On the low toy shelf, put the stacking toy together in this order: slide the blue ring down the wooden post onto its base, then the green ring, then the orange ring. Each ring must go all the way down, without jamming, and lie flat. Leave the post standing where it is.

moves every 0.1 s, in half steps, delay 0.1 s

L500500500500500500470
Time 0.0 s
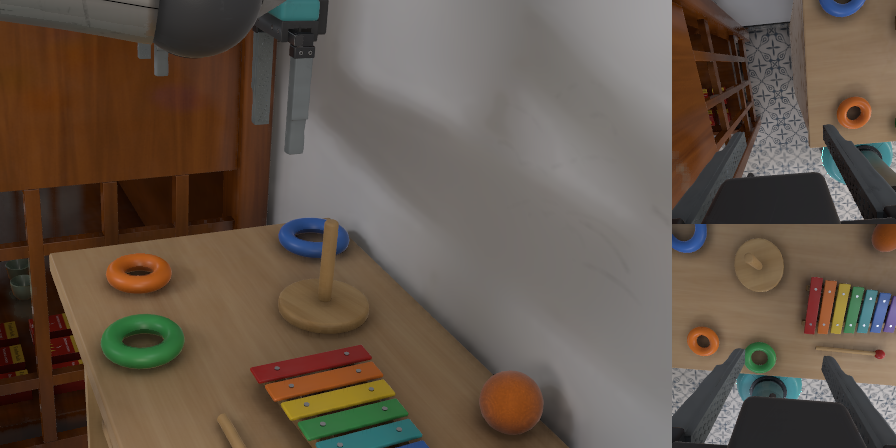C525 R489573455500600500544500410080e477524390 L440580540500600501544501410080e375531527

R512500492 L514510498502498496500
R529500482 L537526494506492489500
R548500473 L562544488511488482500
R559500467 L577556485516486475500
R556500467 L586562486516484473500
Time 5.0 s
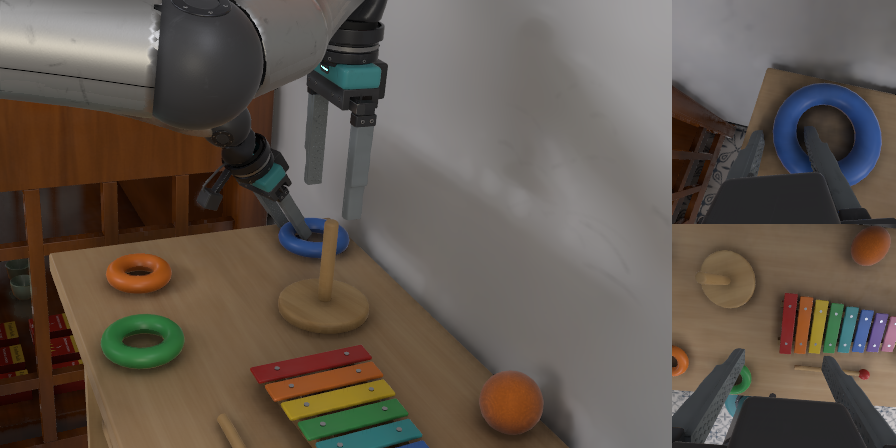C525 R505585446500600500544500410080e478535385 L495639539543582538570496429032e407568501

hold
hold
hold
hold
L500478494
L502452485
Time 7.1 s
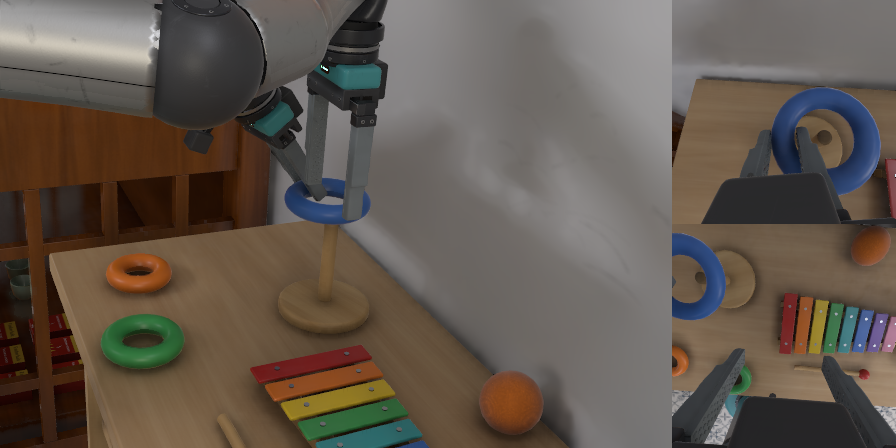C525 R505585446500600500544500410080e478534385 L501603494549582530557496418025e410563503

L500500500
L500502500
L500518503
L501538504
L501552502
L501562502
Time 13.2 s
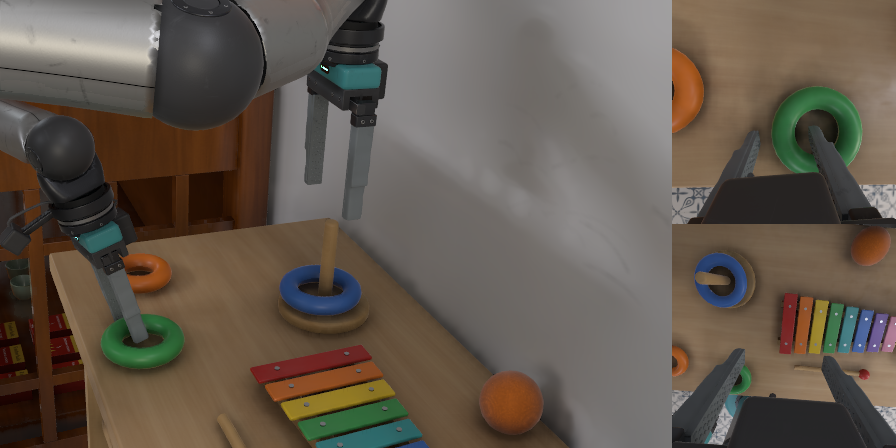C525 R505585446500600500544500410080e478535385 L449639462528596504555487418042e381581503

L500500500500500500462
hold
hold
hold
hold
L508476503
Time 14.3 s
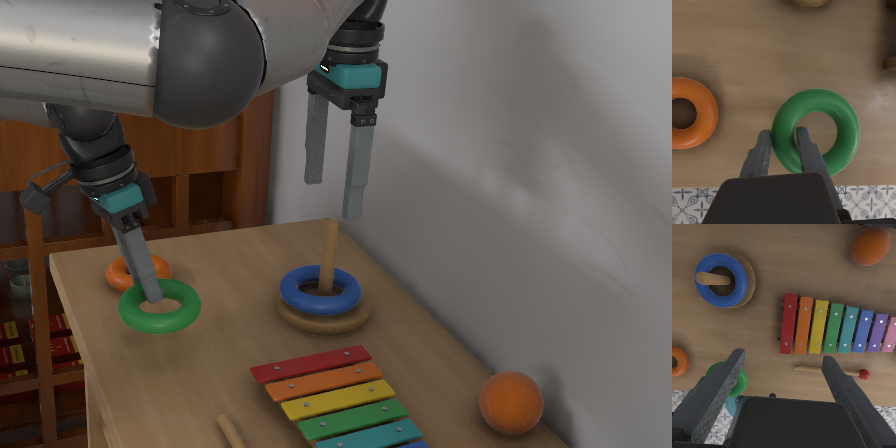C525 R505585446500600500544500410080e478534385 L457624467529596504555487418026e389575507

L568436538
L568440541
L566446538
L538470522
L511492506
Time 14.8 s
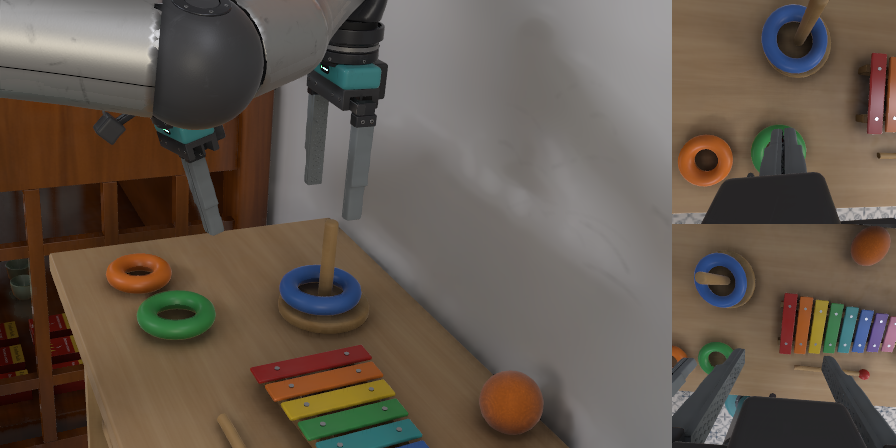C525 R505585446500600500544500410080e478534385 L475608477528596503555487418000e401567507

hold
L499500498500498500540
L489508496500492500540
L478516493500482500540
L465526488500472500540
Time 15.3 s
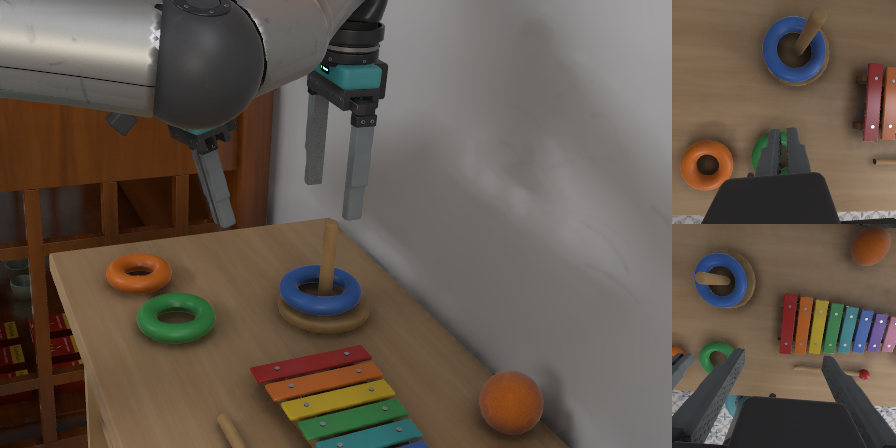C525 R505585446500600500544500410080e478534385 L473609477528596505559487420015e399569506

L460530485500466500500
L456532483500464500500
L456532483500464500500
L456534483501464502500
L454534484501464502500
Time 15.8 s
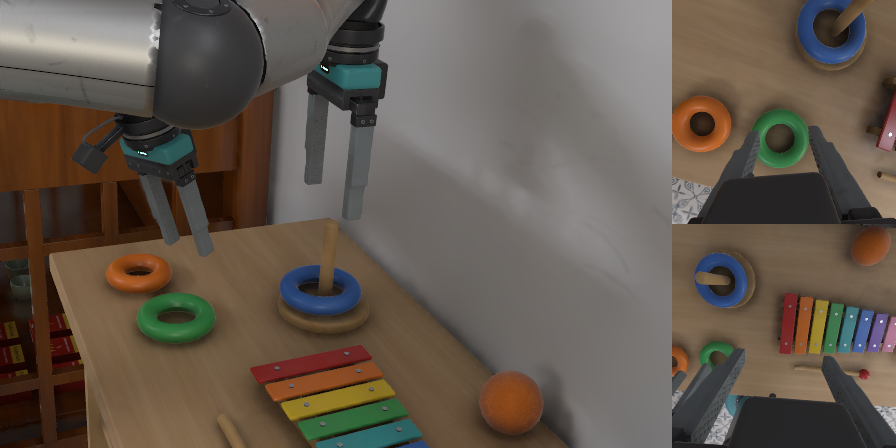C525 R505585446500600500544500410080e478534385 L462617472526596513581486443050e394577502

L456532483500464500500
L457530485502464499500
L464526486502470499500
L472520490500478500500
L486510493
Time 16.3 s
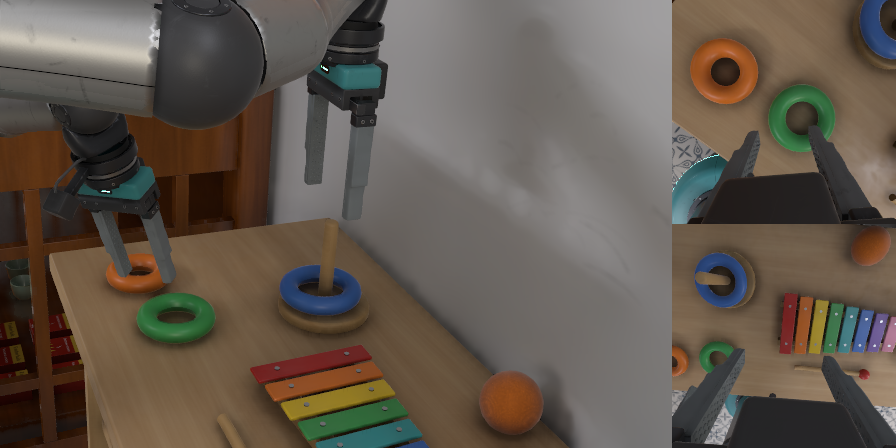C525 R505585446500600500544500410080e478534385 L451625468521596521594486470050e388584497

hold
L500500500500500500500
hold
L501502502
L505522506
L509542511e496500501
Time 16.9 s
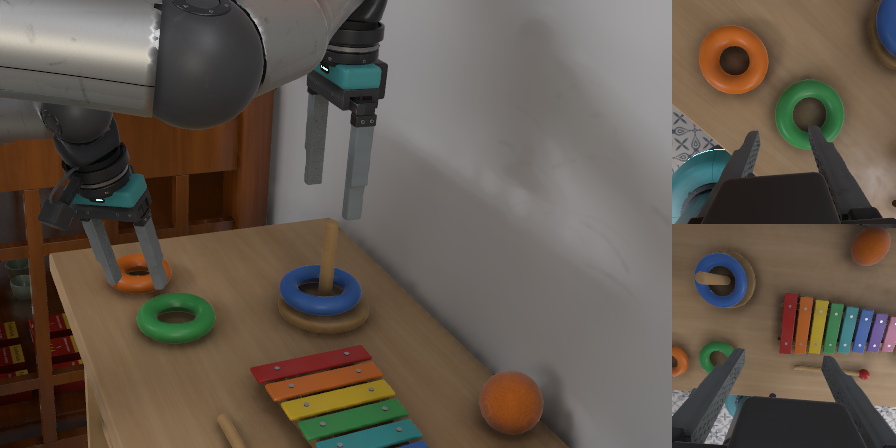C525 R505585446500600500544500410080e478534385 L451628468520596521595486473050e387584497

L511550512e496500501
L511544509
L507536508500500500500
L505526506
L503516503
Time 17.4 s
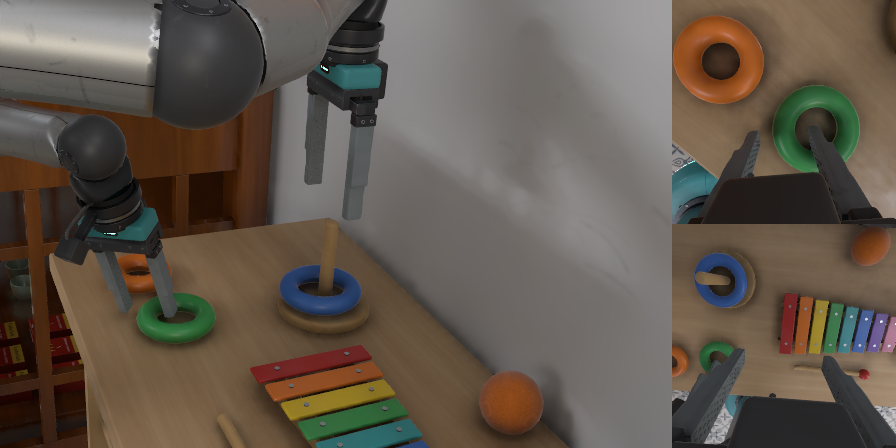C525 R505585446500600500544500410080e478534385 L453639471520596522595487473050e386585496

hold
L500502500
L500502500500500500460
L500502500500500500460
L503502500499500498460
L503500500499500498461
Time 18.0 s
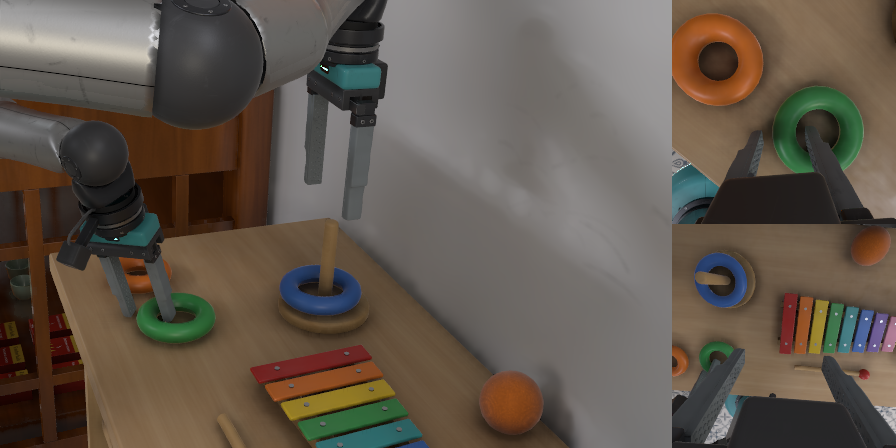C525 R505585446500600500544500410080e478534385 L453639471519596522595487473034e386585496

L500500500
hold
hold
hold
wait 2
L510474505
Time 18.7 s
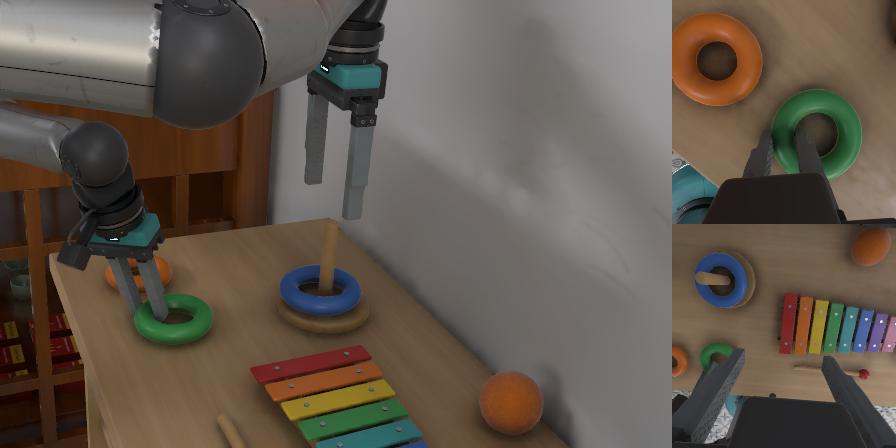C525 R505585446500600500544500410080e478534385 L453639471520596521595486473021e386585496

L519446510
L532428515500504500500
L540426518501510502500
L547432520501522502500
L550438520500532500500e535460525
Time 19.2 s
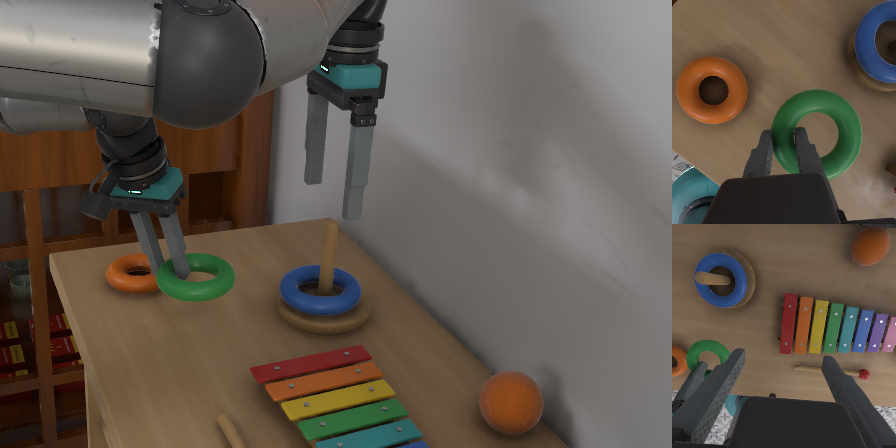C525 R505585446500600500544500410080e478534385 L462622475521596520593487465021e394579499

L552442523500536500500e534456526
L558440526500536500500e535454522
L559442525500536500500
L562446525499536498500
L566458530499534498500
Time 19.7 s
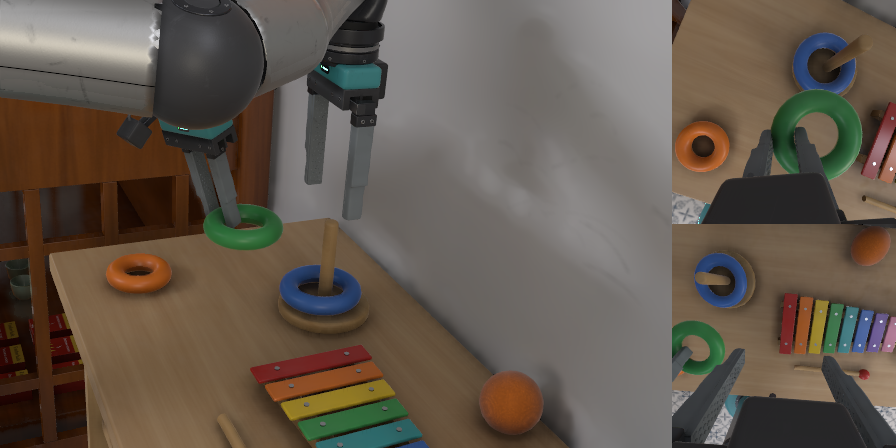C525 R505585446500600500544500410080e478534385 L477607482526596512576487436021e404567504

L574468533500530497500
L583484536502526499500
L588496540502524499500
L576502535502520499500
L554504525500514497500
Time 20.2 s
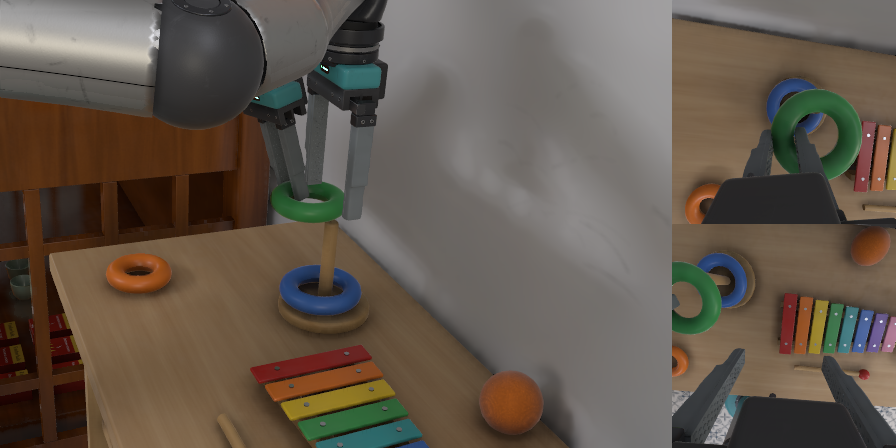C525 R505585446500600500544500410080e478534385 L499603491528596505558487420021e416557500

L528504513
L508502506502502499500
hold
hold
hold
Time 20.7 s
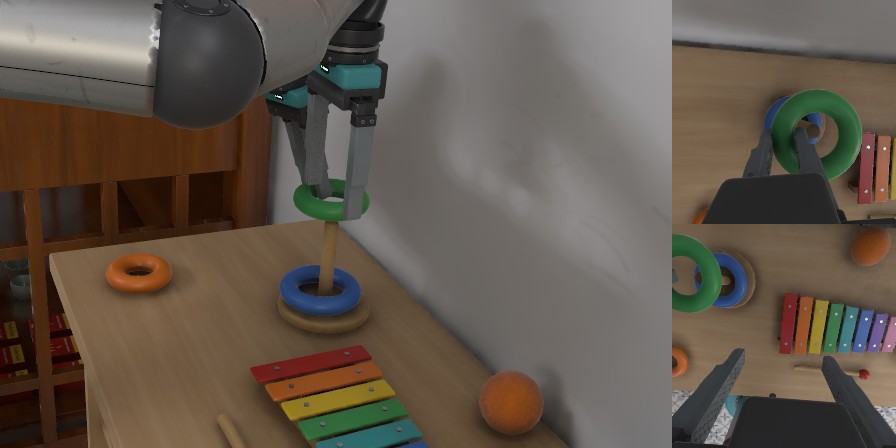C525 R505585446500600500544500410080e478534385 L502603493529596504556487418021e418556499

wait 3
L496516501
L493532501
L493542501
L497546500
L500552500
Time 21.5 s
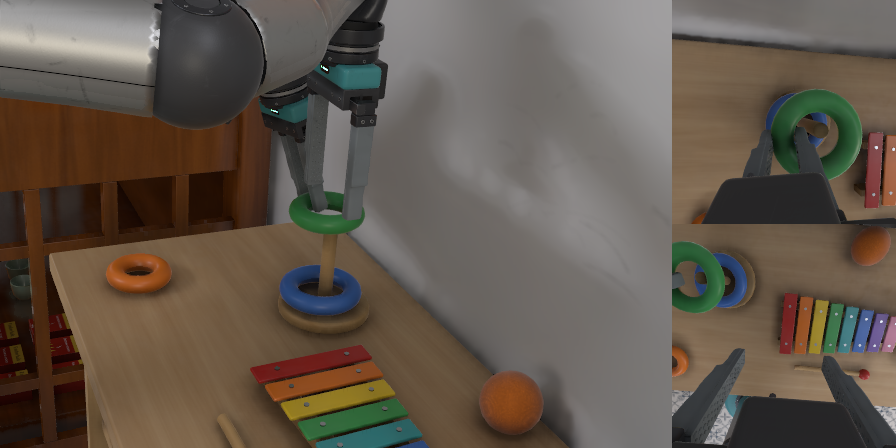C525 R505585446500600500544500410080e478534385 L501610493529596504556487418021e417560498

L502556499
L502558499
L499556498
L500542500500500500500
L500530500
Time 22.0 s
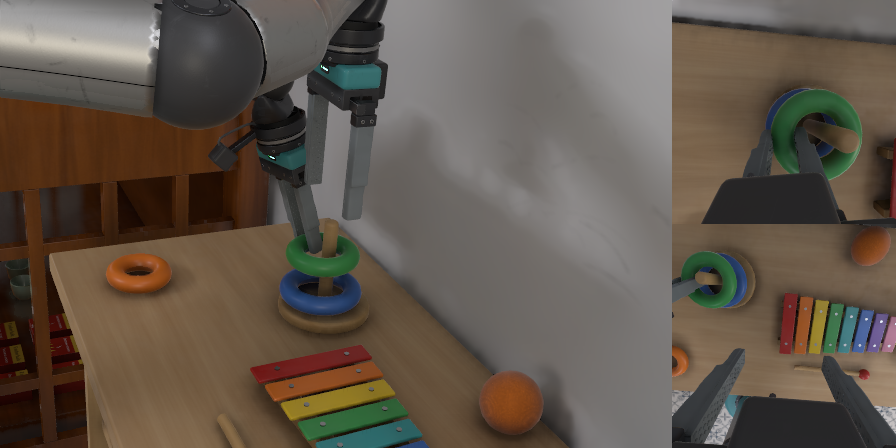C525 R505585446500600500544500410080e478534385 L501625493529596504556487418021e416565494

L500522500
L500520500
L500512500
L500504500
hold
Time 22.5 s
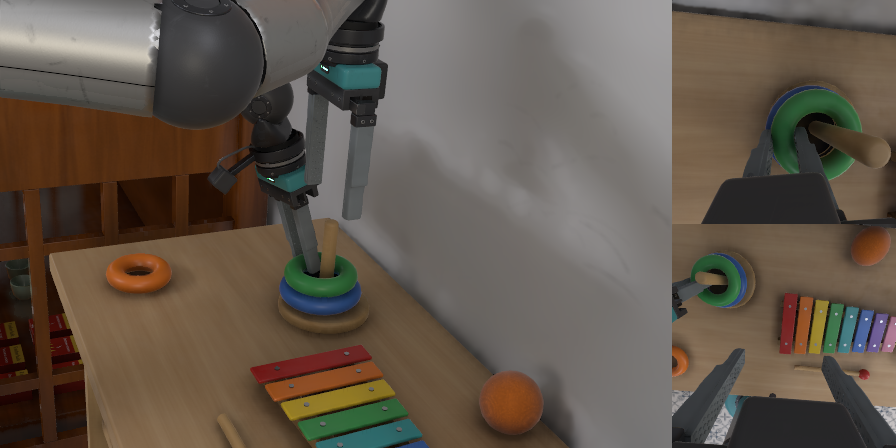C525 R505585446500600500544500410080e478534385 L501630493529596504556487418021e416566493

hold
L500502500500500500510
L500502500500500500509
hold
hold
L496488498
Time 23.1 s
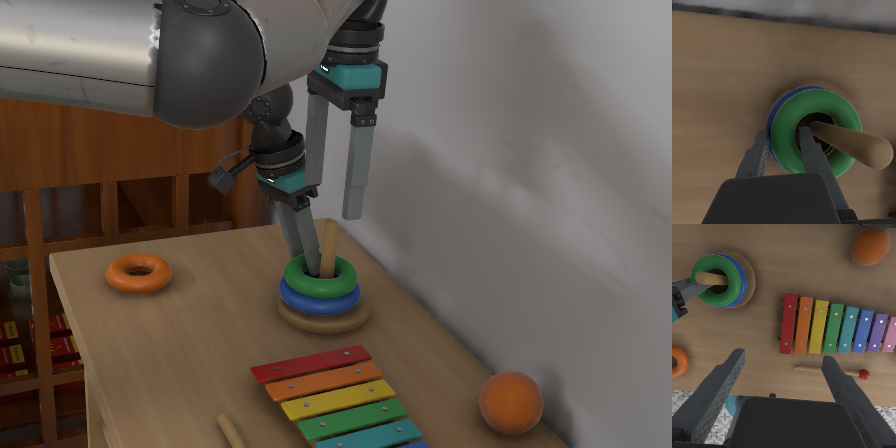C525 R505585446500600500544500410080e478534385 L501630493529596504556487418030e416566493

L489466499e489492523
L480452507500500500514e482488534
L475452517e476488537
L459464529
L432480538
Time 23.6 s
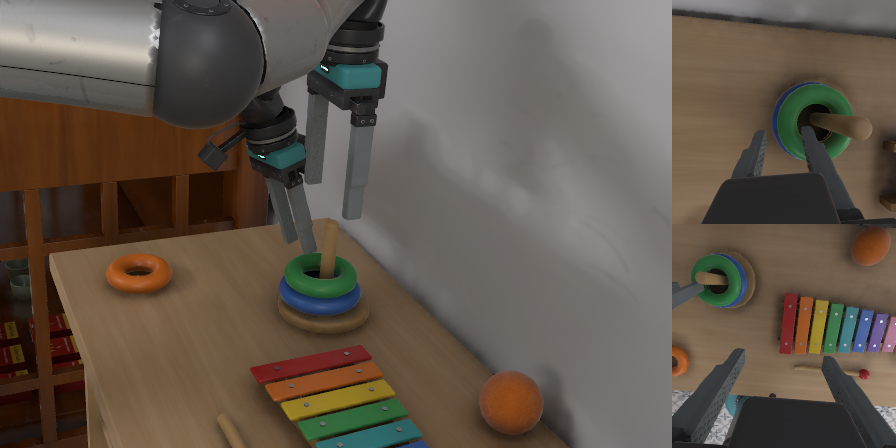C525 R505585446500600500544500410080e478534385 L496621495529596504556487418044e410564502

L412498533
L401508515
L398514499
L395516496
L397516498
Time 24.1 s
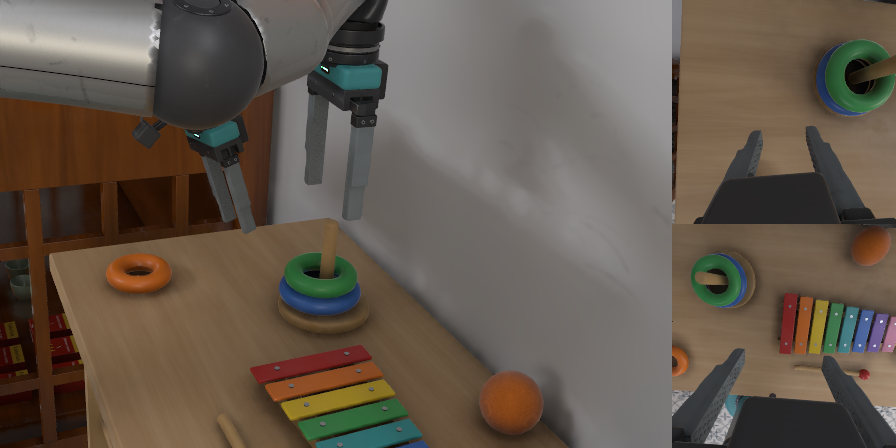C525 R505585446500600500544500410080e478534385 L471621500529596504556487418044e385568514

L397516498
L398516496
L401516497e414470523
L412514497e427464519
L432512499
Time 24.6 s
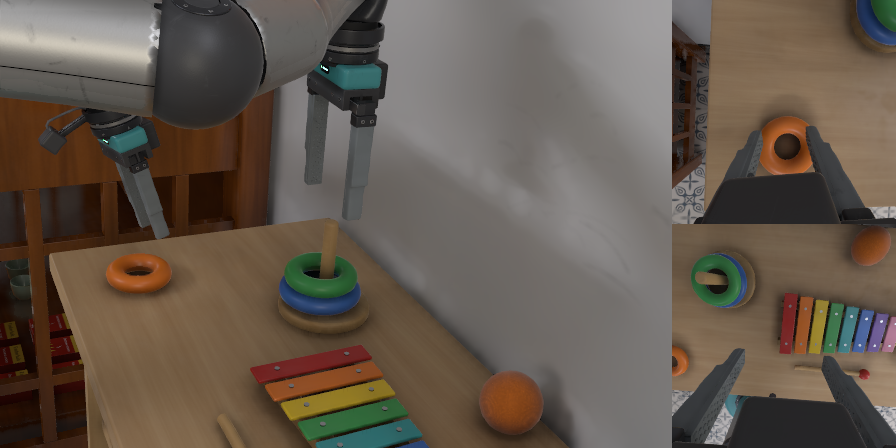C525 R505585446500600500544500410080e478535385 L444625499529596504555487418044e361562520

L458506497
L483502499
hold
hold
L500500500
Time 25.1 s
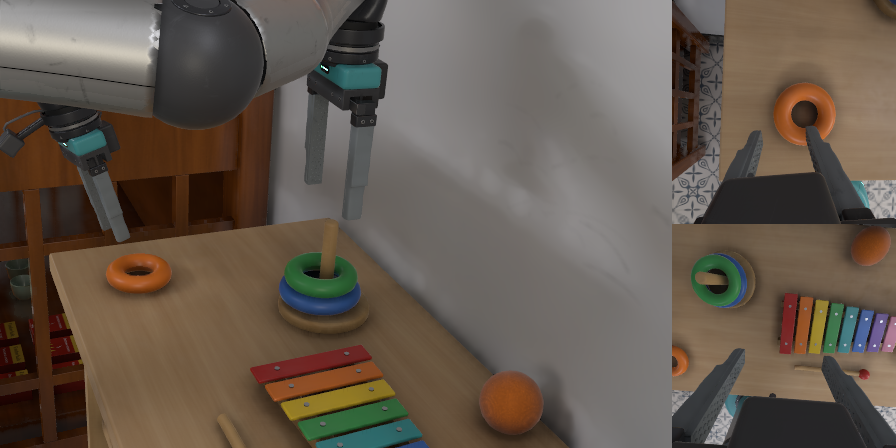C525 R505585446500600500544500410080e478534385 L436626499529596504555486418044e356559521

L500504500
L507524502
L514544504
L517550504
L514544504
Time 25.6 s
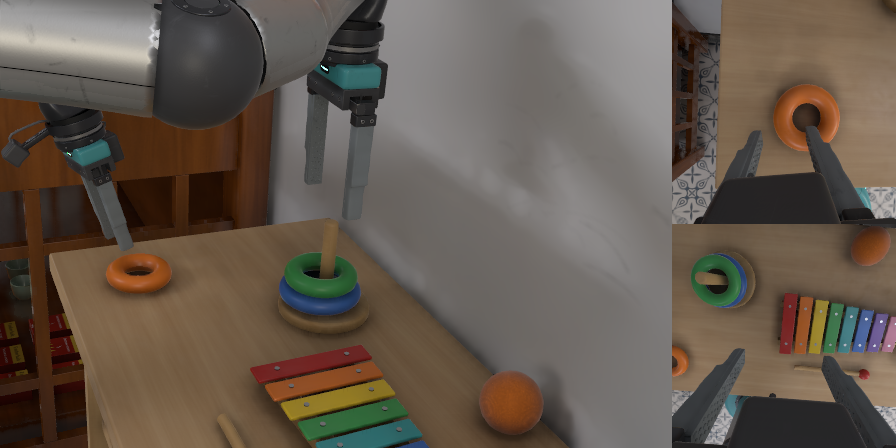C525 R505585446500600500544500410080e478534385 L438632500529596504555487418044e359563519

L510534502500498500500
L507526502
L504514499500500500500
L502504499
hold
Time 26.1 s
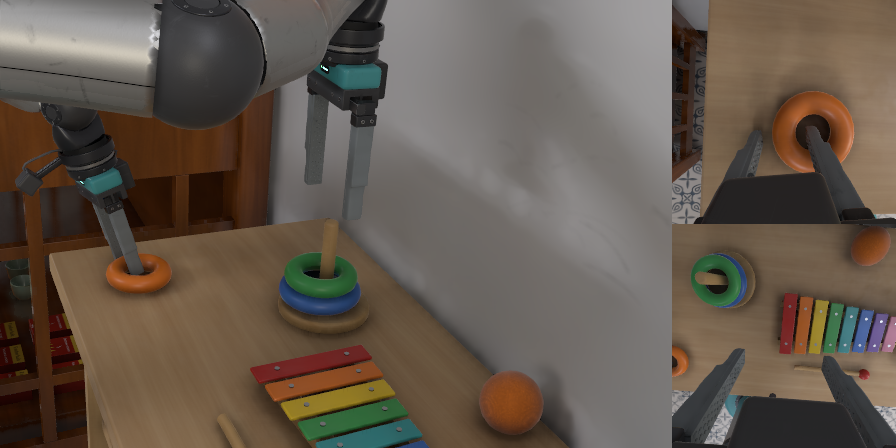C525 R505585446500600500544500410080e478534385 L440639500529596504556487418045e360567517

L500502500500500500460
L500502500500500500460
L502502499500500500461
L500500500
hold
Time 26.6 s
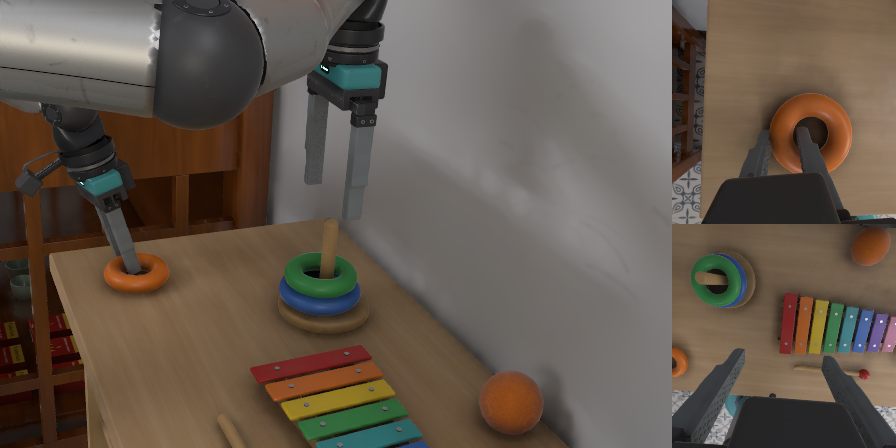C525 R505585446500600500544500410080e478535385 L440639500528596504556487418023e361567517

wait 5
L501498502
hold
hold
hold
L510476499
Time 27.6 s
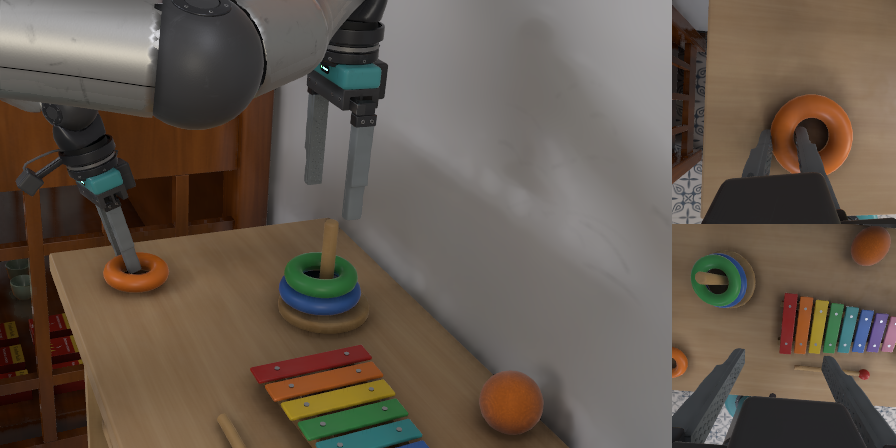C525 R505585446500600500544500410080e478534385 L440639500528596504556487418023e360567517

L523450496
L539432493
L554426492
L569428490
L576434489
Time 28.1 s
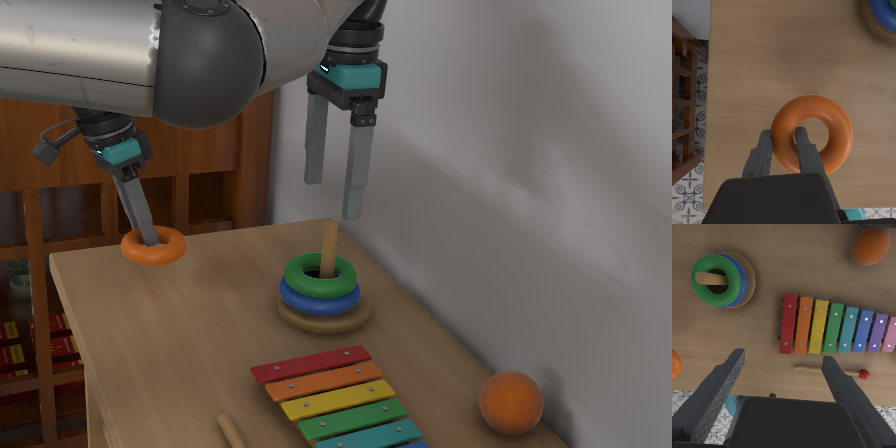C525 R505585446500600500544500410080e478534385 L450624499528596504556487418023e371566518

L581438490
L584440490
L586444488
L586448488
L590458487
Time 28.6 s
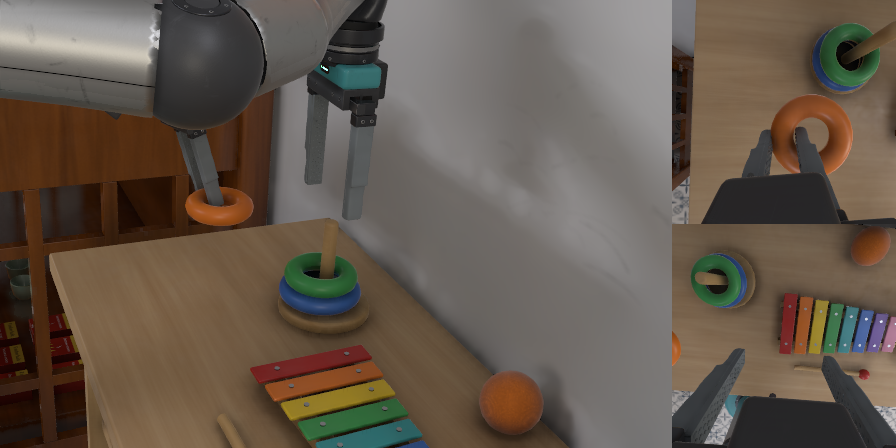C525 R505585446500600500544500410080e478534385 L473608496528596504556487418023e395564512

L594472486
L597488486
L593500487500500497500
L577504491
L556504494
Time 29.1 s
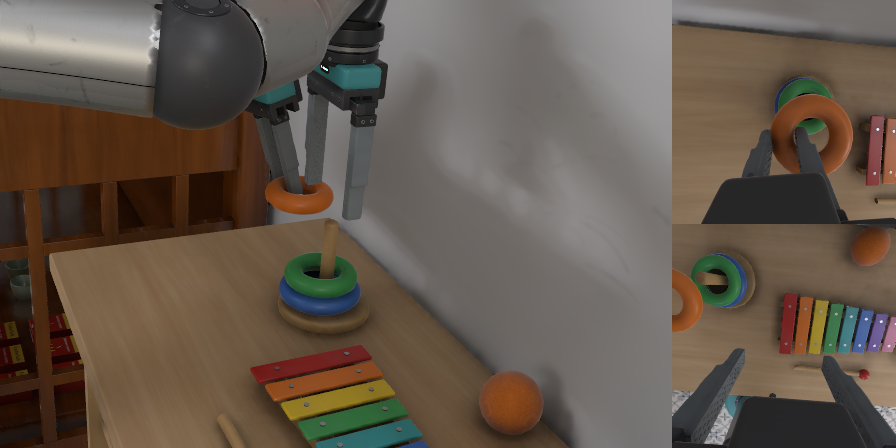C525 R505585446500600500544500410080e478534385 L497603492528596504556487418023e416557500

L530502498
hold
hold
hold
hold
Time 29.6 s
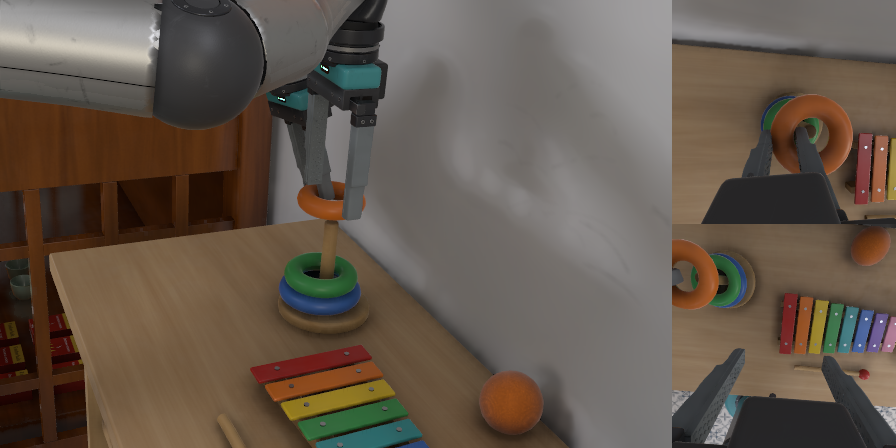C525 R505585446500600500544500410080e478534385 L503604492529596504556487418023e419556498

hold
L498514501
L497528503e494506502
L496534501
L498530501
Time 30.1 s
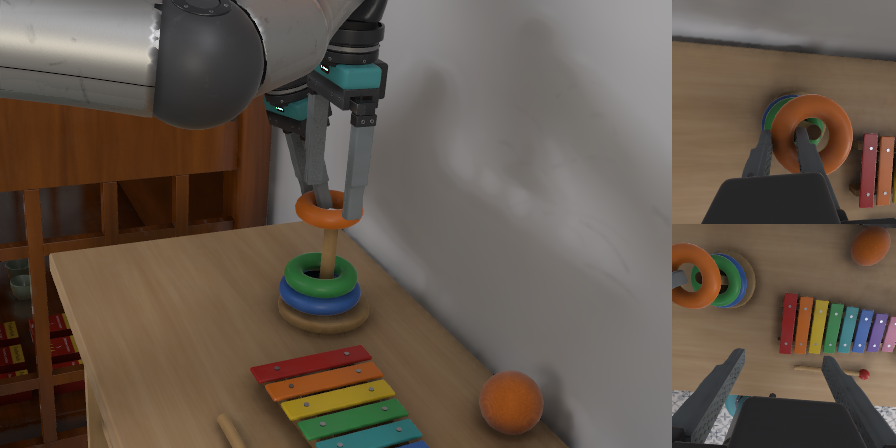C525 R505585446500600500544500410080e478534385 L502608492529596504556487418023e418557498

L500532500
L502532499
L499538498
L500542500
L500540500
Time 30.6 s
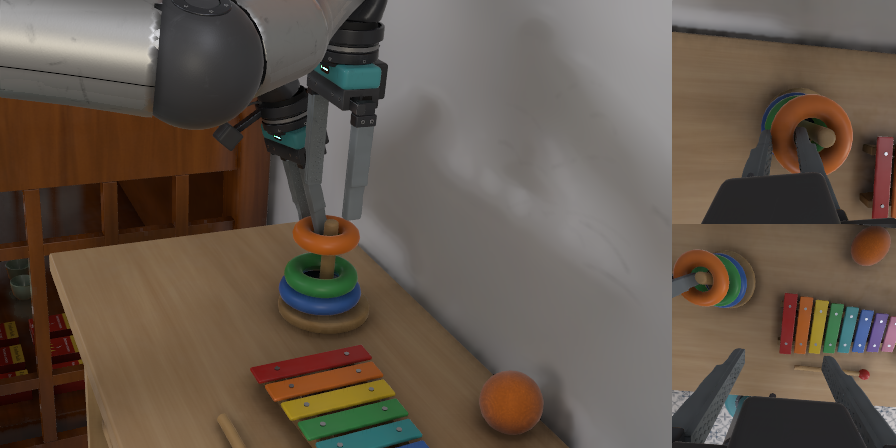C525 R505585446500600500544500410080e478534385 L502618492529596504556487418023e418561496

L500534500
L500528500
L500522500
L500512500
hold
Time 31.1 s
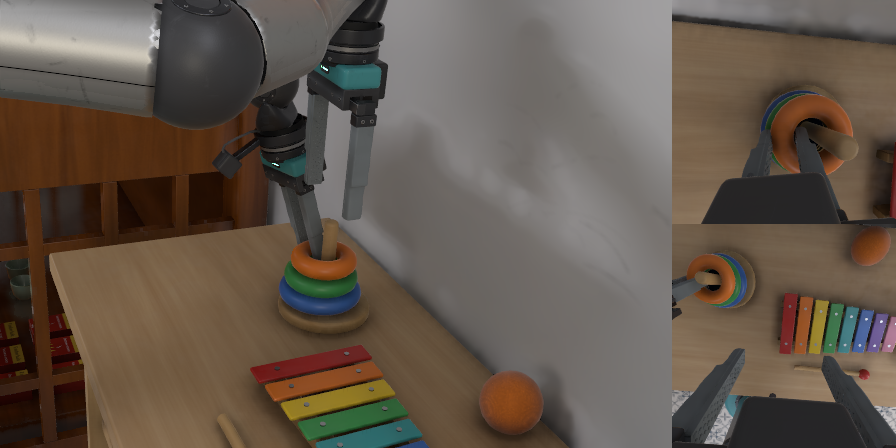C525 R505585446500600500544500410080e478534385 L502625492529596504556487418023e418563494

hold
L500500500500500500510
L500500500500500500505
hold
L500500500
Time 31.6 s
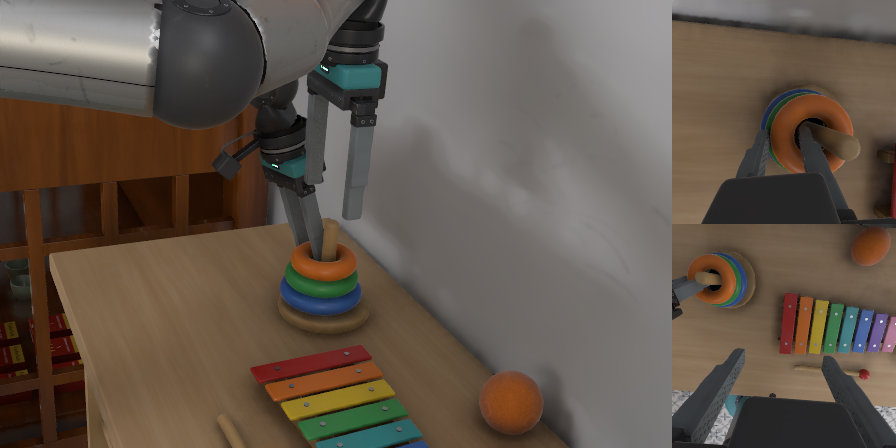C525 R505585446500600500544500410080e478534385 L502625492529596504556486418028e417563494

L497492500
L493476498
L489466499
L489462499
L484462500
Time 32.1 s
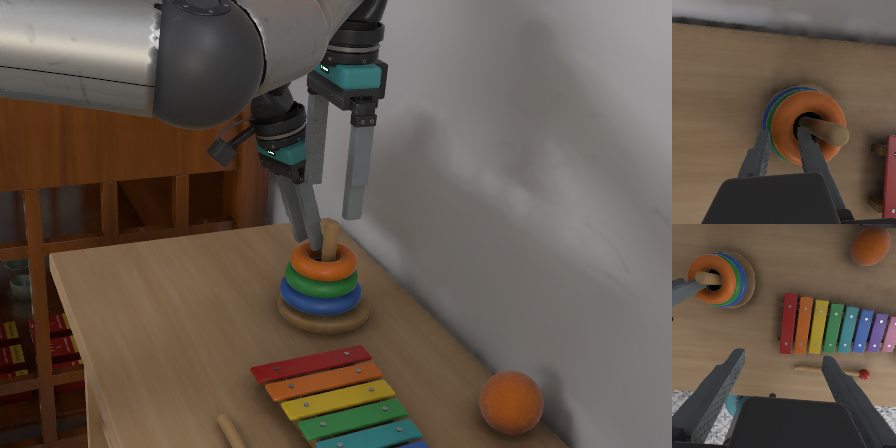C525 R505585446500600500544500410080e478534385 L500619492529596504556486418028e416563497

L479460500
L466454504498500501540
L450444504498500501540e466488543
L446442505501500502540
L454452503501502502540
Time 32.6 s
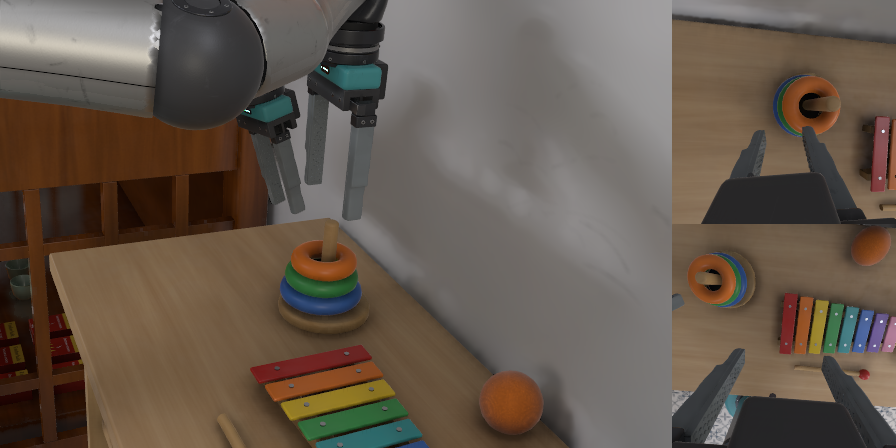C525 R505585446500600500544500410080e478535385 L490605493529596504556487418046e408561506

L472470501498502501534
L487488501498500501500
hold
hold
hold
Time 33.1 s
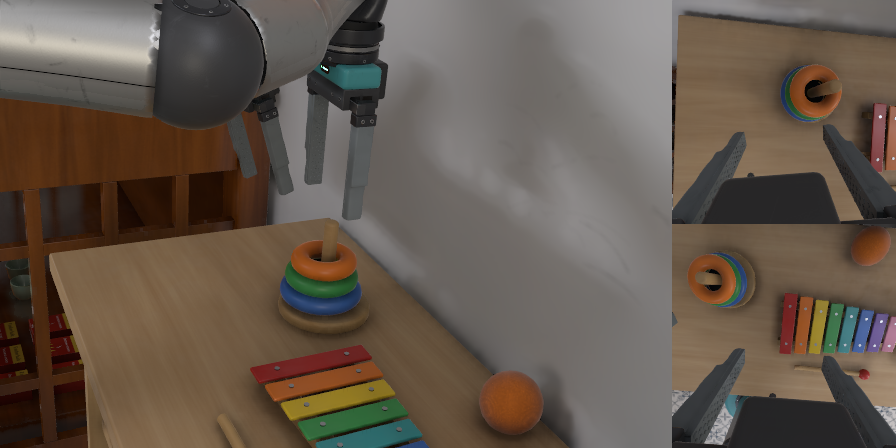C525 R505585446500600500544500410080e478534385 L486601493529596504556487418080e406560508

hold
hold
hold
hold
hold
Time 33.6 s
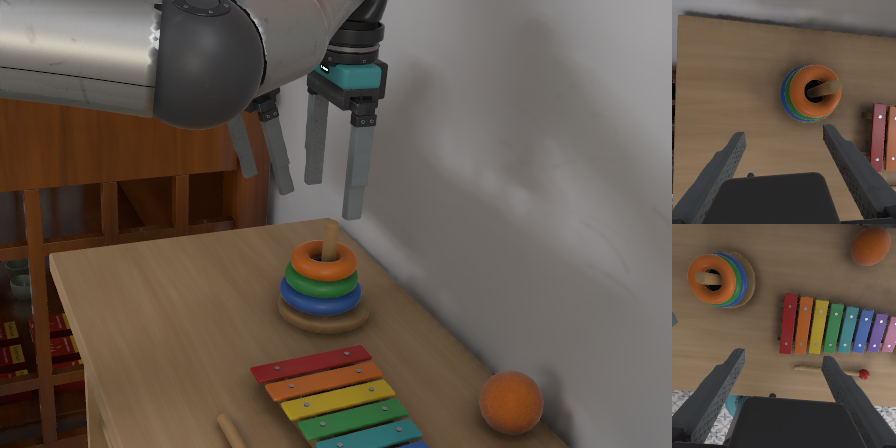C525 R505585446500600500544500410080e478534385 L486601493529596504556487418080e406560508

hold
hold
